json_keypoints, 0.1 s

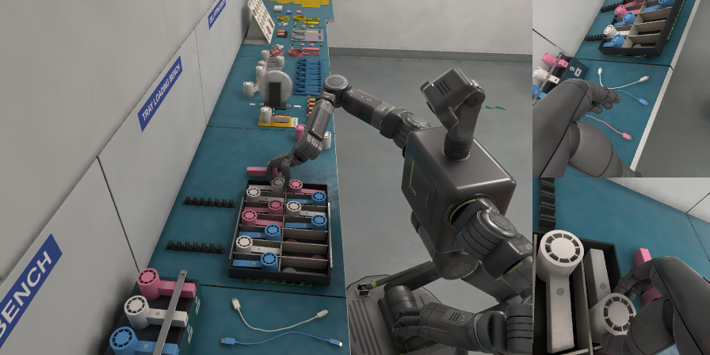R 484 -275 846, 3 4 -100, 71 -71 0, 42, tips 16 16 124, 24 74 125, 6 74 125, -10 43 56, -22 42 51. L 277 440 1030, 0 0 -100, -62 78 0, 96, tips 15 12 123, 21 -106 124, 4 -106 125, -13 -107 122, -28 -104 102. Base. Camera 633 759 1736, -8 -77 -64, -100 10 0
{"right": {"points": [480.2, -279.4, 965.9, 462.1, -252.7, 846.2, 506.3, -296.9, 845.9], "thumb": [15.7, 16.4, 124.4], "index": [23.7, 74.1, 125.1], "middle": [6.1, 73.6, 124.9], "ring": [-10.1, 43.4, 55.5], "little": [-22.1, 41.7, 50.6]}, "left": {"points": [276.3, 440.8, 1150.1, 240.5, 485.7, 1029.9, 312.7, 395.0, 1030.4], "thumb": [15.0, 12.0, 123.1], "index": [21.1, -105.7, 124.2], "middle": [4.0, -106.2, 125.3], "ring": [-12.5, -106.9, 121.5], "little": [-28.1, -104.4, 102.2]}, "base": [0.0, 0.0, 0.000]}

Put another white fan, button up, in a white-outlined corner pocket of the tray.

{"right": {"points": [480.1, -279.3, 965.9, 467.1, -257.8, 846.1, 501.2, -291.5, 846.0], "thumb": [16.8, 39.5, 119.4], "index": [22.3, 61.5, 122.6], "middle": [6.0, 62.4, 121.4], "ring": [-10.4, 42.8, 55.6], "little": [-21.6, 41.7, 51.0]}, "left": {"points": [276.0, 440.7, 1150.2, 240.3, 485.7, 1029.9, 312.5, 394.9, 1030.5]}, "base": [0.1, -0.2, 0.000]}
